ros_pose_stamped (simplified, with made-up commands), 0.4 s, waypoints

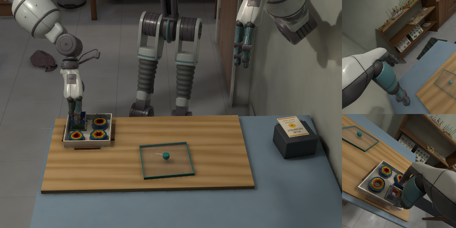R 609 -158 855, 1 0 -100, 95 31 1, 30, tips 21 23 153, 22 91 155, 9 55 81. L 714 441 1279, 0 0 -100, -100 0 0, 119, tips 21 13 152, 30 -130 154, 6 -130 154. Base. Camera 2160 613 2077, -79 -21 -58, -27 96 1
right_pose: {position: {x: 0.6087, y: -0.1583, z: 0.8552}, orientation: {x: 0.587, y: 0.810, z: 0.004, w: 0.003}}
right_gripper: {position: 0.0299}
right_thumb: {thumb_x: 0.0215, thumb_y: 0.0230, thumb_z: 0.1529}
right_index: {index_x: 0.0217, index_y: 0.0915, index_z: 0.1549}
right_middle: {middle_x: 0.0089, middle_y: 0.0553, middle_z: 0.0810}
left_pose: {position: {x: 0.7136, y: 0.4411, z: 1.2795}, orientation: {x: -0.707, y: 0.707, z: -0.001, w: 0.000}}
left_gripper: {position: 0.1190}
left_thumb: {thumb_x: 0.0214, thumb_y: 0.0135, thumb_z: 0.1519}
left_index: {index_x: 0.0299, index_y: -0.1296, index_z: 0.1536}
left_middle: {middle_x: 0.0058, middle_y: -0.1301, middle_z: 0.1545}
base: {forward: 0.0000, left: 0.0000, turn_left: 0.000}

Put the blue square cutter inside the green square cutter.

right_pose: {position: {x: 0.6092, y: -0.1590, z: 0.8525}, orientation: {x: 0.587, y: 0.810, z: 0.004, w: 0.003}}
right_gripper: {position: 0.0145}
right_thumb: {thumb_x: 0.0224, thumb_y: 0.0283, thumb_z: 0.1522}
right_index: {index_x: 0.0221, index_y: 0.0856, index_z: 0.1542}
right_middle: {middle_x: 0.0089, middle_y: 0.0553, middle_z: 0.0809}
left_pose: {position: {x: 0.7141, y: 0.4410, z: 1.2792}, orientation: {x: -0.707, y: 0.707, z: -0.001, w: 0.000}}
base: {forward: 0.0001, left: 0.0000, turn_left: 0.000}
